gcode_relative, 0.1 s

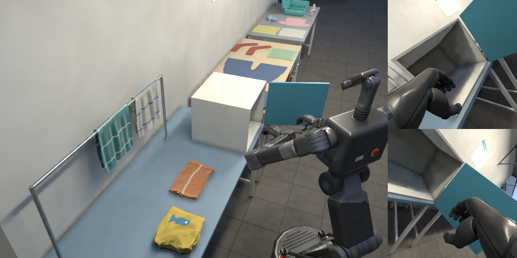R 480 -147 173, 46 0 -89, 89 0 46, 38, tips 14 20 125, 21 73 126, 4 74 126, -13 74 121, -28 76 109. L 480 95 172, 47 0 -88, -88 0 -47, 38, tips 15 -20 125, 21 -73 125, 4 -74 125, -13 -74 122, -28 -76 109. Base. Camera -856 1240 1439, 74 -34 -58, -43 -90 -2

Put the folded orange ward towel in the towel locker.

T1 G91 G1 X0.3 Y-0.8 Z-0.3 A0.0 B0.0 C0.0 S38.3
T2 G91 G1 X0.3 Y-0.8 Z-0.1 A0.0 B0.0 C0.0 S38.3
M100 (base) -0.9 1.8 0.5
